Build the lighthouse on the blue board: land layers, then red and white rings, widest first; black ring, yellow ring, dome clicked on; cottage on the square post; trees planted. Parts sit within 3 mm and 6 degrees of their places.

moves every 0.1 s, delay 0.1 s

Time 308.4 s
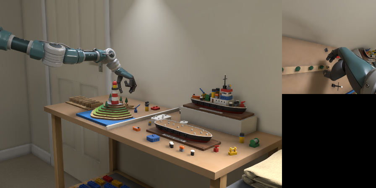C512 R480592715499600503597500523036t515521624i524572625m507572625r490541566l479539559e399536646

hold
hold
hold
R498506501t500504500i500496500m500496500e500499506
R498513501499500500500m500495500
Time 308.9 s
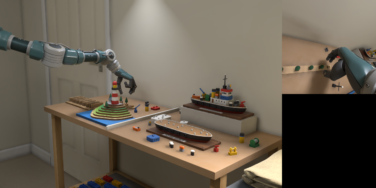C512 R480593714499600504597500523036t515521624i524572625m507572625r490541566l479539559e399536646

R499519501t500504500i500495500m500495500
R498522500t500503500i500495500m500495500
R498520499t500503500i500495500m500495500
R498514499t500503500i500495500m500495500
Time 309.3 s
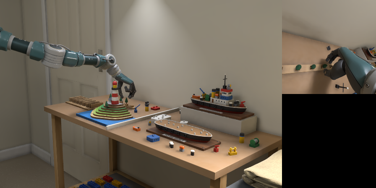C512 R480601715499600503597501523025t515526624i524566625m507566625r490541566l479539559e398538649

R498507500t500503500i500495500m500495500
Rt500503500i500495500m500495500
Rt500504500i500495500m500495500
Rt500504500i500495500m500495500
